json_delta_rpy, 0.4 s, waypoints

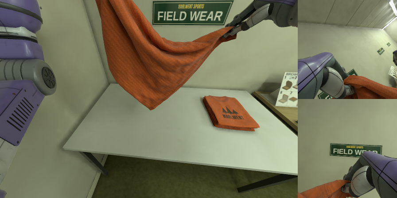R 513 -209 1397, 48 56 -68, 86 -13 49, 0, tips 15 39 125, 22 49 125, 5 48 126, -12 47 122. L 523 186 1521, 42 -61 -67, -37 55 -74, 2, tips 16 -36 125, 21 -54 127, 5 -52 126, -13 -48 122. Base. Head 6 40. Camera 95 8 1439, 76 8 -64, 10 -100 0

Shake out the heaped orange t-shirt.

{"right": {"position": {"x": 19.1, "y": -19.8, "z": 83.0}, "rotation": {"roll": -8.4, "pitch": -8.4, "yaw": -1.1}, "thumb": {"thumb_x": 6.0, "thumb_y": 39.8, "thumb_z": -23.3}, "index": {"index_x": -4.7, "index_y": -24.8, "index_z": -14.0}, "middle": {"middle_x": 0.6, "middle_y": -13.7, "middle_z": -7.2}, "ring": {"ring_x": 0.0, "ring_y": -0.1, "ring_z": 0.0}}, "left": {"position": {"x": 12.1, "y": 26.7, "z": 0.8}, "rotation": {"roll": -1.4, "pitch": -0.7, "yaw": 8.6}, "grip": 0.00, "thumb": {"thumb_x": 4.2, "thumb_y": -42.1, "thumb_z": -23.1}, "index": {"index_x": -3.0, "index_y": 28.2, "index_z": -14.3}, "middle": {"middle_x": 0.0, "middle_y": 13.8, "middle_z": -7.8}, "ring": {"ring_x": 0.5, "ring_y": 0.3, "ring_z": -0.1}}, "base": {"forward": 0.2, "left": 0.0, "turn_left": 0.0}, "head": {"pan": 0.0, "tilt": -0.1}}
